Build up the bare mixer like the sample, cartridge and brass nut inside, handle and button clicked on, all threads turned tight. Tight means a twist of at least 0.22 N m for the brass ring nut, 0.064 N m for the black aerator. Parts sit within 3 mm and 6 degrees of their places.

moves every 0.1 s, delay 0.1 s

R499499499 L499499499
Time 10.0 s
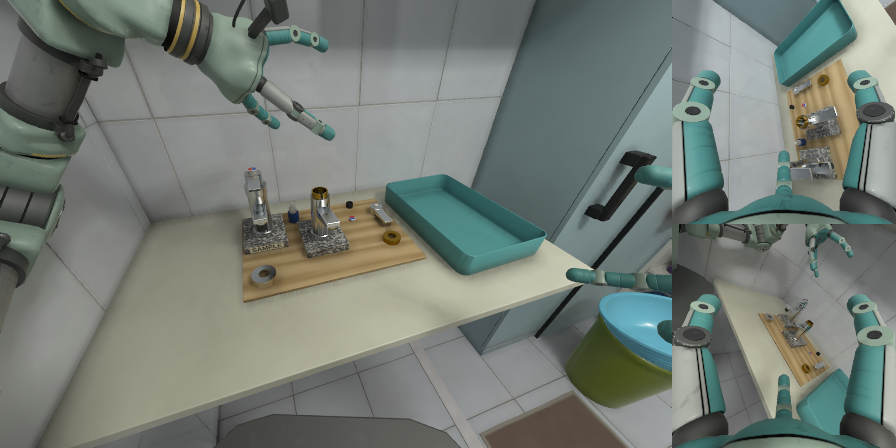C535 R578544293407507536536493593142t500418647i571541647m429541647e634605246 L492518353566550556543536417142t500582647i571459647m429459647e406539308 E502535

B501498499
B505493495
B511485489
L502499500 B517477484
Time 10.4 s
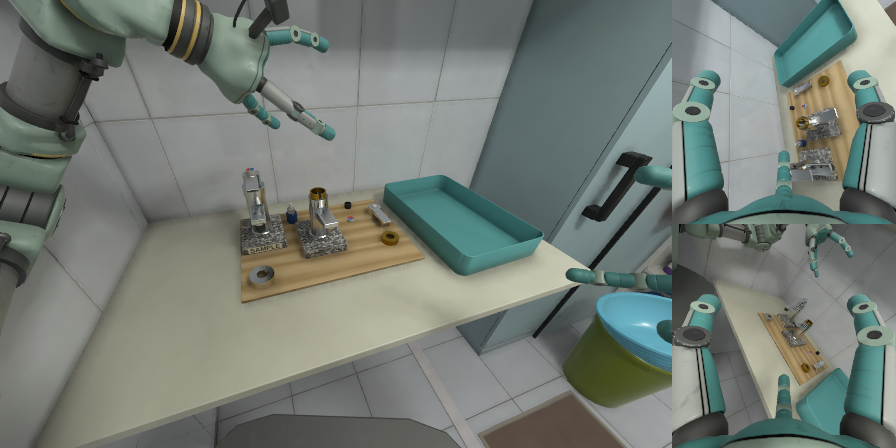C535 R578544293407507536536493593142t500418647i571541647m429541647e635605247 L492518354566549557543536418142t500582647i571459647m429459647e406539308 E502535

B522469479
B527462474
B531456470
B534451467
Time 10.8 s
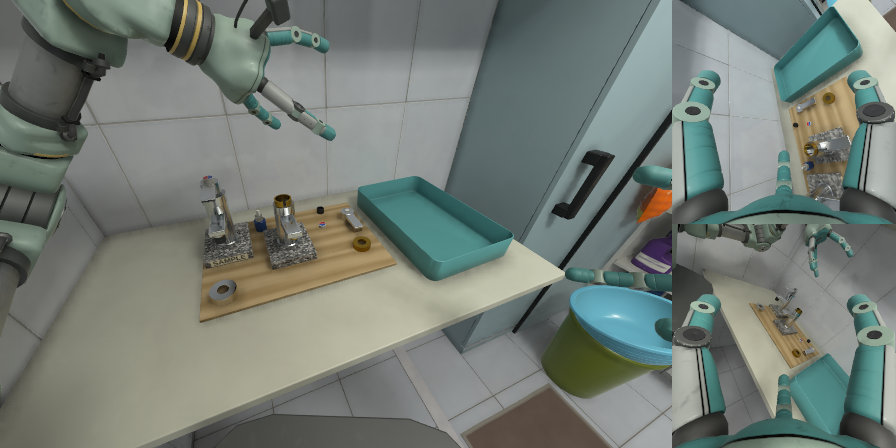C535 R578544293407507536536494593142t500418647i571541647m429541647e635605246 L492518354566550556543536417142t500582647i571459647m429459647e407539309 E502535

B537446464
B539443461
B540440459
B541439459
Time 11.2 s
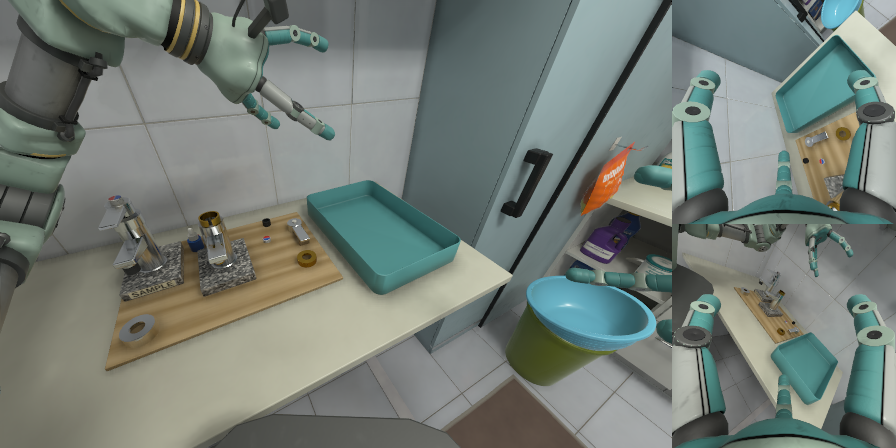C535 R578544293407507536536493593142t500418647i571541647m429541647e631605246 L492518353566550556543536417142t500582647i571459647m429459647e402539305 E502535

B542439459
B541440459
R498498498 B539442460
B537445463
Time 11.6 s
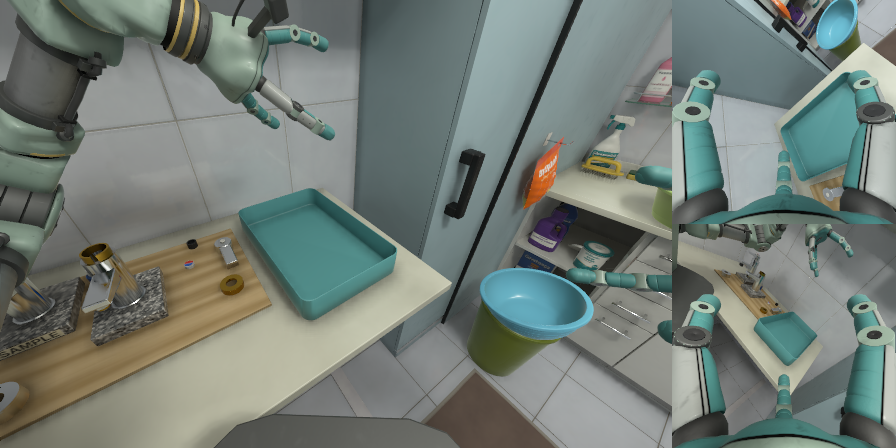C535 R578544292407507536536494593142t500418647i571541647m429541647e631605246 L492518353566550556543536417142t500582647i571459647m429459647e401538304 E502535

B535450466
B532455469
B528460472
B523467477
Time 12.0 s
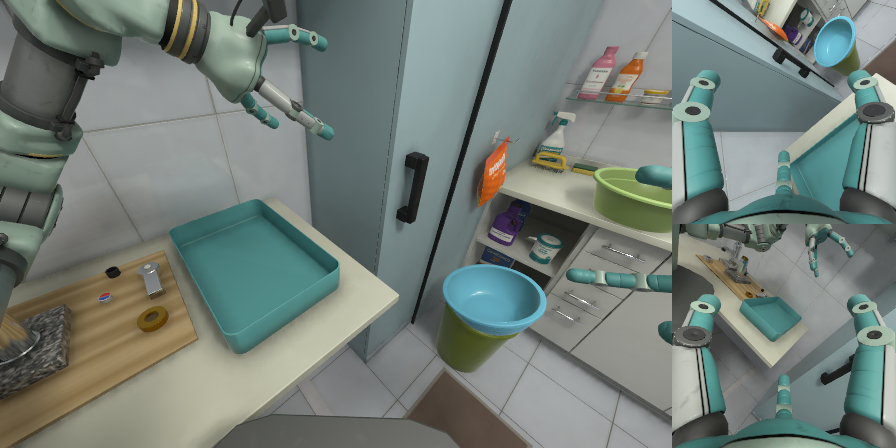C535 R577544292407507536536494593142t500418647i571541647m429541647e634605246 L491518353566550556543536417142t500582647i571459647m429459647e405538307 E502535

B518474482
B513482488
B508489493
hold
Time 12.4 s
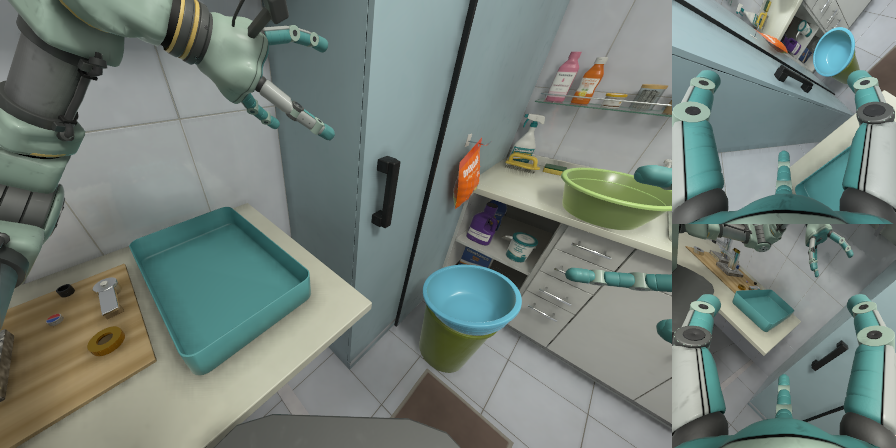C535 R578544293407507536536493593142t500418647i571541647m429541647e636606249 L492517354566549557544537418142t500582647i571459647m429459647e407539310 E502535

hold
hold
hold
hold
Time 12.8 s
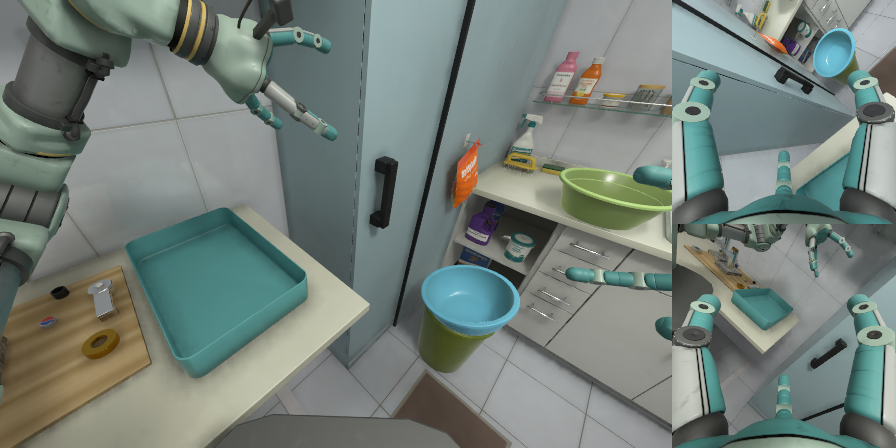C535 R579544294407507536536493593142t500418647i571541647m429541647e636606248 L493518354566550556543536418142t500582647i571459647m429459647e409539310 E502535

hold
hold
hold
hold
hold
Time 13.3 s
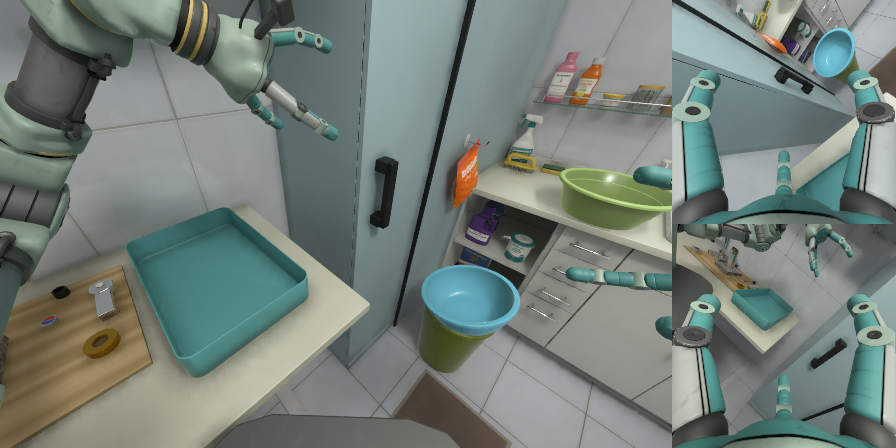C535 R579544294407507536536493593142t500418647i571541647m429541647e636606248 L493518354566550556543536418142t500582647i571459647m429459647e409539311 E502535

R502498501
R502494501e500492501 L502501501e494500498
R502490501e500488501 Le493499499
R501486501e499484501 Le492498499
R501484501e500482501 L501502502e491499498
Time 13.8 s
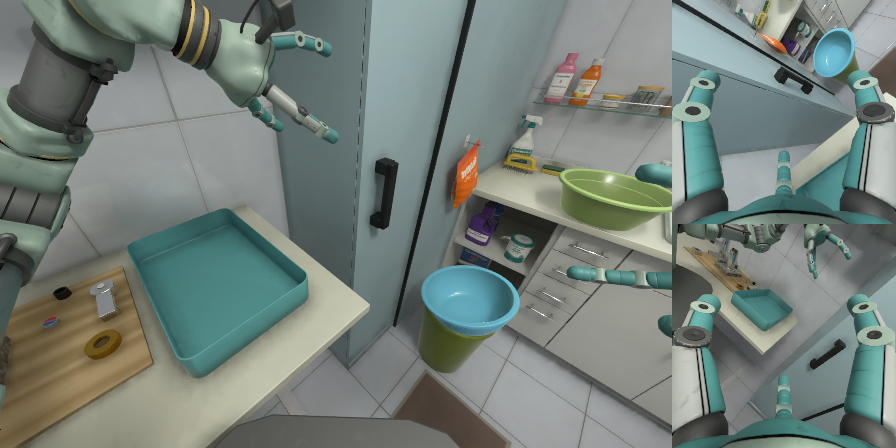C535 R579544294407507536536493593142t500418647i571541647m429541647e636606248 L493519354566550556543536418142t500582647i571459647m429459647e409540311 E502535

R501481502e500479501 L501502502e490497498
R502479502e500477501 Le490496498
R502477501e500475501 Le490496498
R502477501e500475501 Le491496497
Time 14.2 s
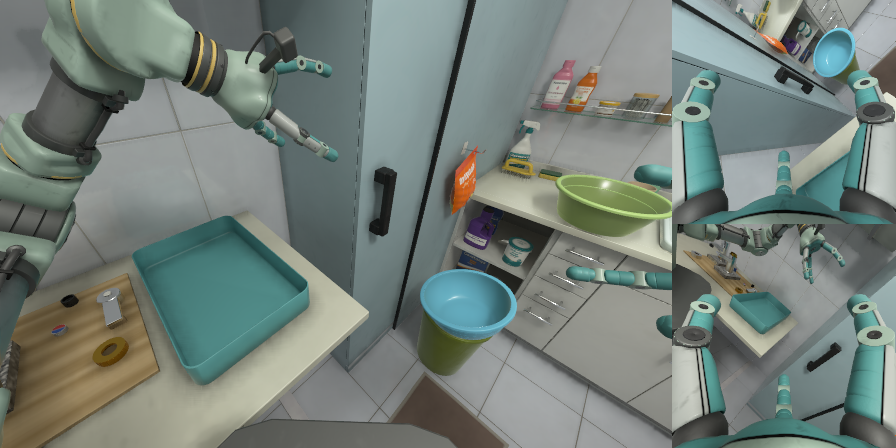C535 R579544294407507536536493593142t500418647i571541647m429541647e636605248 L493528354566550557543536418142t500582647i571459647m429459647e406546311 E502535

R501477501e500475501 Le491496497
R501477501e500476501 Le491495496
R501479501e500477501 Le491495496
R502481501e500479501 L501500501e492496496
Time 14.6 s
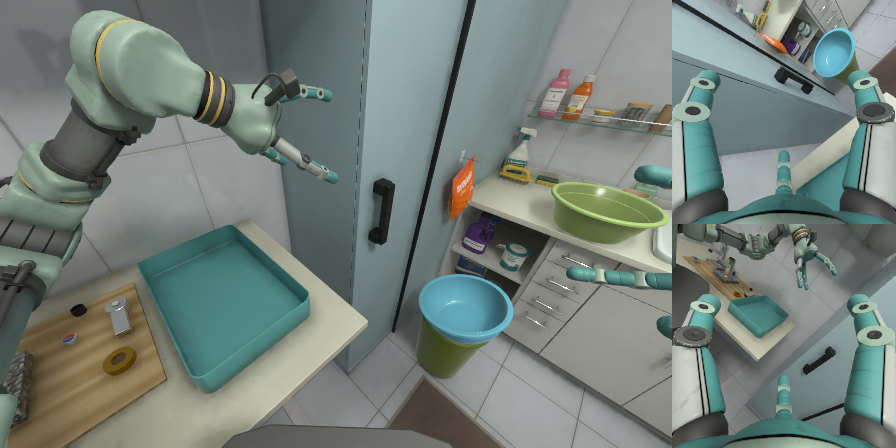C535 R579544294407507536536493593142t500418647i571541647m429541647e636606248 L493536354566550557543536418142t500582647i571459647m429459647e405552311 E502535

R502484501e500483501 Le493497496
R502488502e500486501 Le494498496
R502492502e500490502 L502500502
R502496502e500494502
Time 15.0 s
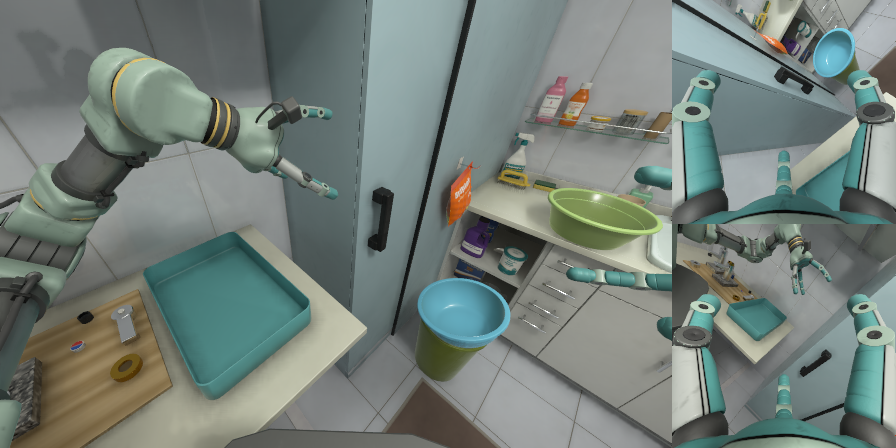C535 R579544294407507536536493593142t500418647i571541647m429541647e636606248 L493542354566550557543536418142t500582647i571459647m429459647e404557310 E502535

R502498501
hold
hold
E503500
E520500
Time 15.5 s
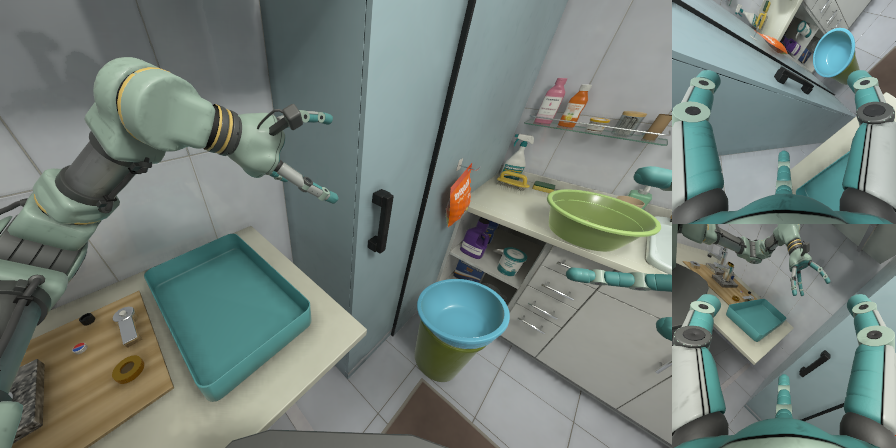C535 R579544294407507536536493593142t500418647i571541647m429541647e636606248 L493544355566550556543536418142t500582647i571459647m429459647e404558310 E502535

E548500
E582500
E614500
E638500
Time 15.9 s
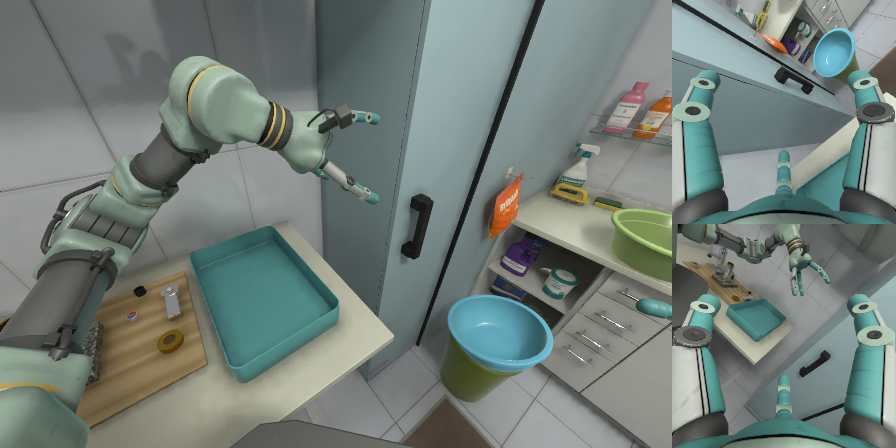C535 R592544277416507555554493584142t500418647i571541647m429541647e638606221 L520543354576550542526536410142t500582647i571459647m429459647e423558329 E513535

E652500
E655501
E645501
E624501
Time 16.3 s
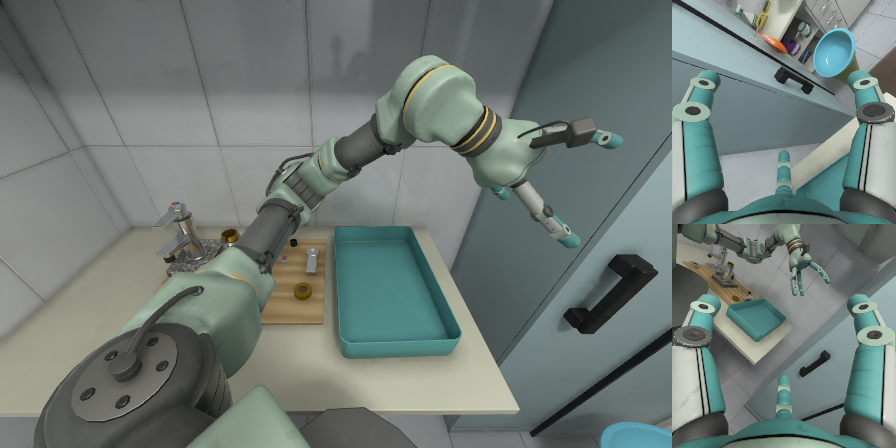C535 R606544217463507593593493537142t500418647i571541647m429541647e611606144 L592543321586550490469536412142t500582647i571459647m429459647e498558357 E549535

E593500
E557500
hold
hold
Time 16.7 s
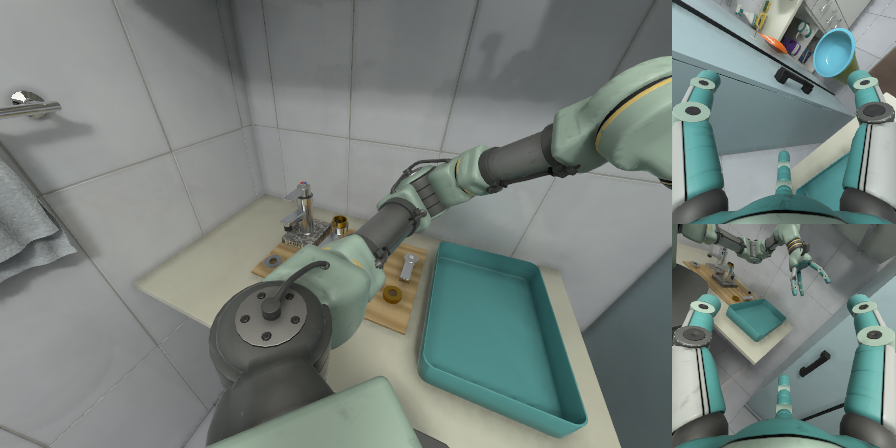C535 R595544179501507600600493499142t500418647i571541647m429541647e573606110 L622543281576550458438536430142t500582647i571459647m429459647e548558349 E571535

hold
hold
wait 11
L496502506499499502500t500496500i496502500m504502500
L490503515498497505500t500488500i489506500m511506500
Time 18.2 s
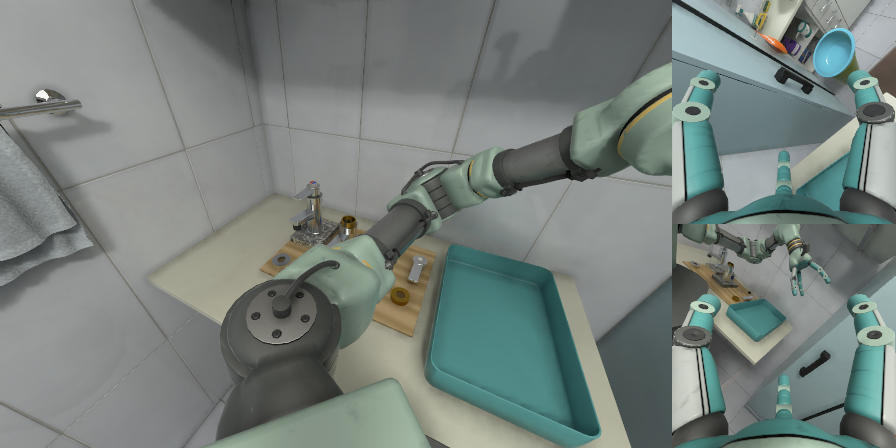C535 R594544177503507600600493497142t500418647i571541647m429541647e570606108 L623543278575550457437536432142t500582647i571459647m429459647e551558348 E572535

L482506527496495509500t500488500i490506500m510506500
L475507535494493512500t500490500i491506500m509506500
L469509543493491515500t500494500i491506500m509506500
L466510548493490516500t500495500i490506500m510505500
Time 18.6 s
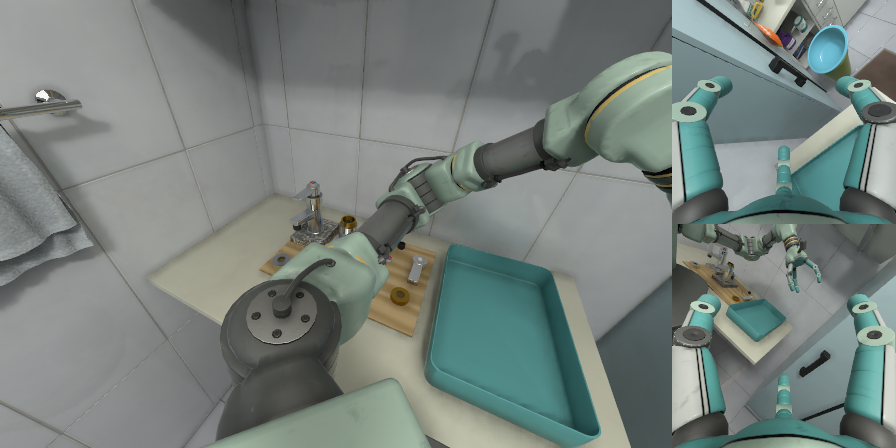C535 R594544177503507600600493497142t500418647i571541647m429541647e570606108 L617545287573554458438527427122t500569647i560466647m440466647e544558353 E572535

L464511550493489517500t500495500i490505500m510505500
L464511551493489517500t500494500i490505500m510505500
L464511551493488517500t500492500i490505500m510506500
L464511551494487516500t500492500i490506500m510506500e450500516
